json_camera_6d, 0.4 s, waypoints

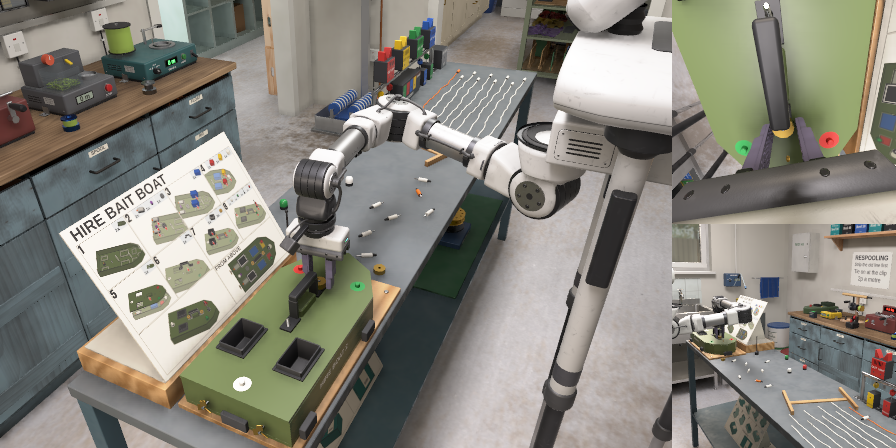R -32 109 1100, 2 84 55, -94 -17 30, 32. Base. Camera 790, -2 -84 -55
{"arm": {"position": [-0.032, 0.109, 1.100], "rotation": [-0.342, 0.520, -0.783, -0.939, -0.172, 0.296], "gripper": 0.032}, "base": [0.000, 0.000, 0.000]}

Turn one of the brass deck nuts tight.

{"arm": {"position": [-0.034, 0.109, 1.100], "rotation": [0.163, 0.537, -0.828, -0.987, 0.105, -0.126], "gripper": 0.024}, "base": [0.000, 0.000, 0.000]}
